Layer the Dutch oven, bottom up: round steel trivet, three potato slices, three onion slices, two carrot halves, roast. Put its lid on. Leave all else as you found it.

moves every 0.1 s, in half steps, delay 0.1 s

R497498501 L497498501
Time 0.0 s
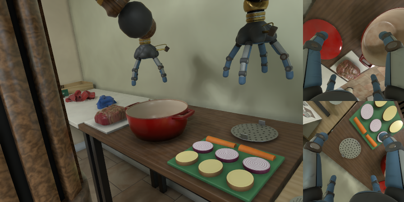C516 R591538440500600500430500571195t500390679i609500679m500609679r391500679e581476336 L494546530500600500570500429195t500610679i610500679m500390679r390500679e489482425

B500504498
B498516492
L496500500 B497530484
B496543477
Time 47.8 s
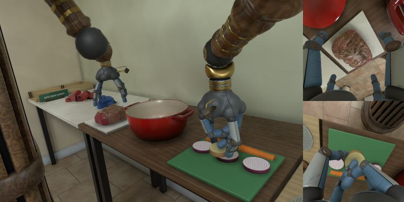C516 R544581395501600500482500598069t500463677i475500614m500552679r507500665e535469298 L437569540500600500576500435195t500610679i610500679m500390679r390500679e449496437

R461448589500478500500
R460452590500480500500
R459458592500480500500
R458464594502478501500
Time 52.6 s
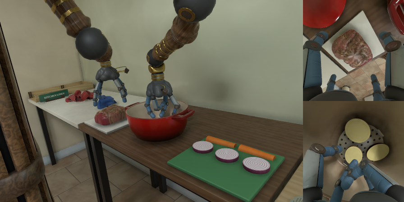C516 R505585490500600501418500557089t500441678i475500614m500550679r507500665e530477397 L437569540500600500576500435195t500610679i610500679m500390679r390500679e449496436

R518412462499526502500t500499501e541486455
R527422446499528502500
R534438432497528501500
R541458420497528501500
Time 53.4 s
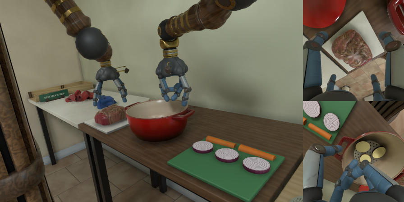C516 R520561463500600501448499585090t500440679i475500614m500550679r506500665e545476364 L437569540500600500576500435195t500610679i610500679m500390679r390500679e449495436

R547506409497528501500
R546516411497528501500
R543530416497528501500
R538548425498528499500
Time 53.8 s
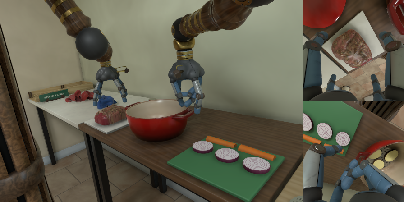C516 R531564443500600501468499595090t500440679i475500614m500550679r506500665e544478342 L437569540500600500576500435195t500610679i610500679m500390679r390500679e449496437

R533564438498528499500
R521574457498526499500
R513576475498524499500
R503562488500518500500
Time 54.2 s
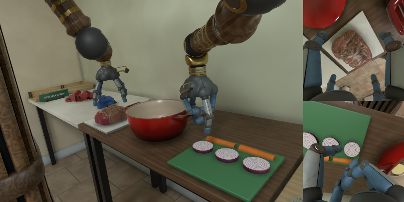C516 R538579431500600500488500599090t500440679i475500614m500550679r506500665e538482330 L437569540500600500576500435195t500610679i610500679m500390679r390500679e449496437

R499542497501512498500
R498520499
hold
R498498499500500500500
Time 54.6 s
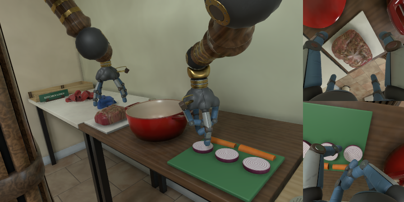C516 R538587430500600501496499600090t500440679i475500614m500550679r506500665e533486330 L437569540500600500576500435195t500610679i610500679m500390679r390500679e449496436

hold
R497500501
R497512501
R497526501
R497532501498500499500
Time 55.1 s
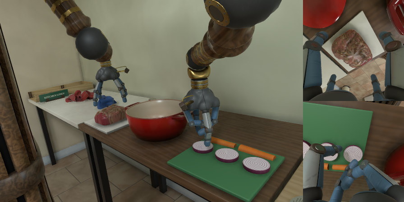C516 R538589430500600501496499600090t500440679i475500614m500550679r506500665e533486330 L437569540500600500576500435195t500610679i610500679m500390679r390500679e449496436

R497532501
R497528501
R497520501
R497508501
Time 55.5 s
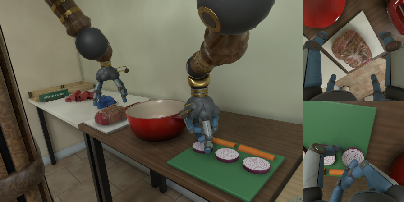C516 R538596430500600500496501600090t500440679i475500614m500550679r506500665e531488333 L437569540500600500576500435195t500610679i610500679m500390679r390500679e449496436

hold
R498498499
hold
hold
hold
R497498501
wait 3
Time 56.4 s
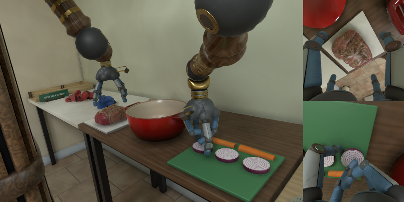C516 R538597430500600500496500600090t500440679i475500614m500550679r506500665e530488334 L437569540500600500576500435195t500610679i610500679m500390679r390500679e449496436

Rt500512501
hold
Rt500512500
Rt500513499
hold
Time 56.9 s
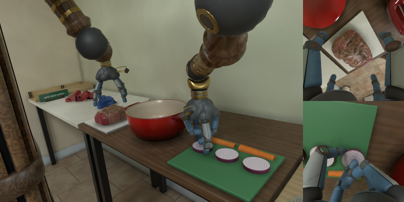C516 R538597430500600500496500600078t500452680i475500614m500550679r506500665e530488334 L437569540500600500576500435195t500610679i610500679m500390679r390500679e449496436

Rt500506499
Rt500506498
Rt500507496m500498499
R497500501t500509496m500496499
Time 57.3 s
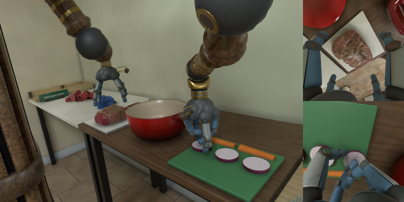C516 R538597430500600500496500600072t500460679i475500614m500551679r506500665e530488334 L437569540500600500576500435195t500610679i610500679m500390679r390500679e449496436

Rt500509495m500494498
Rm501491498
Rt500506497m501489497
R498496499
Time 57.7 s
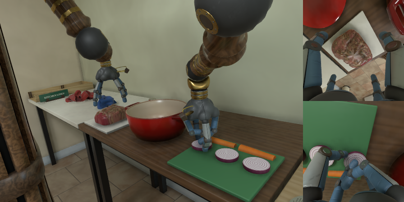C516 R538597430500600500496500600070t500464676i475500614m500553679r506500665e530488334 L437569540500600500576500435195t500610679i610500679m500390679r390500679e449496436

R498488499
R498476499500502500500e511490497
R497454501500508500500
R498434499500514500500
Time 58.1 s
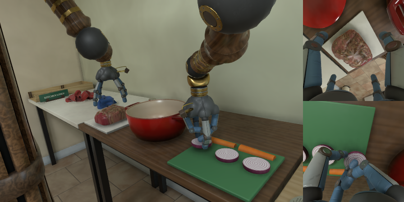C516 R538593430500600500498500600069t500463676i475500614m501552679r506500665e531487333 L437569540500600500576500435195t500610679i610500679m500390679r390500679e449496436

R498416499500520500500
R497402501500526500500
R489400510499530502500
R480404521499532502500
